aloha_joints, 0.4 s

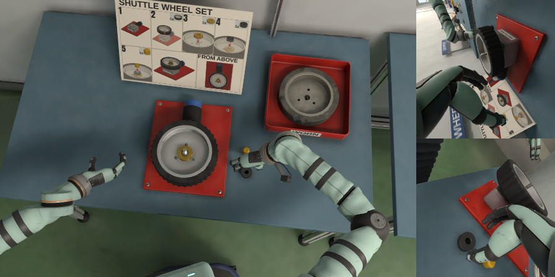R joints 52 63 -51 97 122 -70 -34, 477 -203 46, 1 0 -100, 8 100 0, 56, tips 13 5 105, 20 73 106, 5 73 105. L joints 48 85 -48 131 55 -28 -21, 493 200 182, 82 0 -57, 0 100 0, 64, tips 13 -1 104, 17 -78 105, 4 -77 105. Torso joints 235. Base. Camera 142 -63 1324, 33 -2 -95, -7 -100 0
[0.830, 1.489, -0.829, 2.287, 0.967, -0.489, -0.360, 0.79, 0.013, -0.001, 0.104, 0.017, -0.078, 0.105, 0.004, -0.077, 0.105, 0.912, 1.106, -0.894, 1.696, 2.124, -1.217, -0.595, 0.69, 0.013, 0.005, 0.105, 0.020, 0.073, 0.106, 0.005, 0.073, 0.105, 0.235, 0.000, 0.000, 0.000]

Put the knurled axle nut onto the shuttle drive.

[0.830, 1.489, -0.829, 2.288, 0.967, -0.489, -0.359, 0.79, 0.013, -0.001, 0.104, 0.017, -0.078, 0.105, 0.004, -0.077, 0.105, 0.863, 1.053, -0.904, 1.642, 2.073, -1.181, -0.656, 0.57, 0.013, 0.010, 0.105, 0.020, 0.069, 0.106, 0.005, 0.069, 0.105, 0.235, 0.000, 0.000, 0.000]
